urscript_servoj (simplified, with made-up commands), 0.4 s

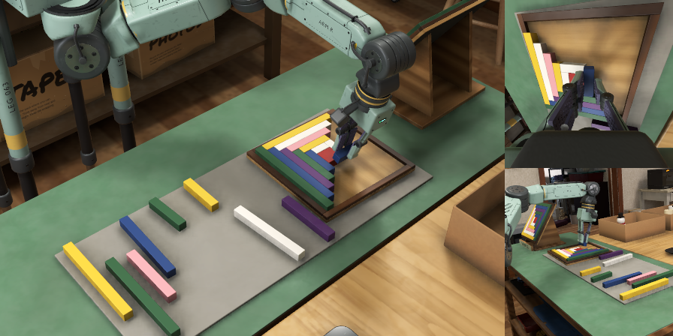R joints -61 111 101 69 -114 -103 -93, 718 282 872, -26 1 -97, 96 -5 -26, 17. Torso joints 569. Base. Camera 1419 -580 1769, -57 50 -66, 66 75 0
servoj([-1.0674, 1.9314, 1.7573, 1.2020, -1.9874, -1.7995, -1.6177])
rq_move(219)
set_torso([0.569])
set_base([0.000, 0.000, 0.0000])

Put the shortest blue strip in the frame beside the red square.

servoj([-1.0723, 1.9067, 1.7638, 1.2215, -1.9688, -1.7762, -1.6283])
rq_move(231)
